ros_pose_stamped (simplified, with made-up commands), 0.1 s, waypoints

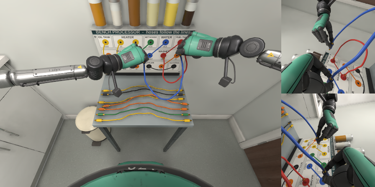R 530 -166 285, 73 18 -66, 3 95 30, 1, tips 12 35 125, 17 58 127, 7 45 63, -10 43 56, -22 42 51. L 528 -14 246, 69 -36 -63, -8 82 -56, 1, tips 11 -34 124, 16 -56 126, 7 -45 63, -10 -43 56, -22 -42 51. Base. Head 0 50. Camera 103 0 578, 59 0 -80, 0 -100 0
right_pose: {position: {x: 0.5301, y: -0.1656, z: 0.2849}, orientation: {x: 0.076, y: 0.907, z: 0.134, w: 0.393}}
right_gripper: {position: 0.0014}
right_thumb: {thumb_x: 0.0123, thumb_y: 0.0351, thumb_z: 0.1247}
right_index: {index_x: 0.0165, index_y: 0.0577, index_z: 0.1266}
right_middle: {middle_x: 0.0066, middle_y: 0.0452, middle_z: 0.0631}
right_ring: {ring_x: -0.0100, ring_y: 0.0430, ring_z: 0.0561}
right_little: {little_x: -0.0220, little_y: 0.0420, little_z: 0.0508}
left_pose: {position: {x: 0.5280, y: -0.0140, z: 0.2456}, orientation: {x: -0.147, y: 0.891, z: -0.260, w: 0.342}}
left_gripper: {position: 0.0014}
left_thumb: {thumb_x: 0.0109, thumb_y: -0.0345, thumb_z: 0.1241}
left_index: {index_x: 0.0158, index_y: -0.0565, index_z: 0.1261}
left_middle: {middle_x: 0.0067, middle_y: -0.0453, middle_z: 0.0626}
left_ring: {ring_x: -0.0098, ring_y: -0.0431, ring_z: 0.0560}
left_little: {little_x: -0.0221, little_y: -0.0418, little_z: 0.0510}
base: {forward: 0.0000, left: 0.0000, turn_left: 0.000}
head: {pan: 0.002, tilt: 0.872}

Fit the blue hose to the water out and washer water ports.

right_pose: {position: {x: 0.5583, y: -0.1652, z: 0.2772}, orientation: {x: 0.067, y: 0.913, z: 0.125, w: 0.383}}
right_gripper: {position: 0.0000}
right_thumb: {thumb_x: 0.0154, thumb_y: 0.0534, thumb_z: 0.1182}
right_index: {index_x: 0.0192, index_y: 0.0387, index_z: 0.1195}
right_middle: {middle_x: 0.0066, middle_y: 0.0452, middle_z: 0.0625}
right_ring: {ring_x: -0.0101, ring_y: 0.0431, ring_z: 0.0558}
right_little: {little_x: -0.0212, little_y: 0.0410, little_z: 0.0519}
left_pose: {position: {x: 0.5570, y: -0.0132, z: 0.2390}, orientation: {x: -0.175, y: 0.890, z: -0.244, w: 0.344}}
left_gripper: {position: 0.0000}
left_thumb: {thumb_x: 0.0154, thumb_y: -0.0534, thumb_z: 0.1179}
left_index: {index_x: 0.0190, index_y: -0.0379, index_z: 0.1190}
left_middle: {middle_x: 0.0066, middle_y: -0.0452, middle_z: 0.0628}
left_ring: {ring_x: -0.0098, ring_y: -0.0421, ring_z: 0.0559}
left_little: {little_x: -0.0215, little_y: -0.0410, little_z: 0.0515}
base: {forward: -0.0001, left: 0.0000, turn_left: 0.000}
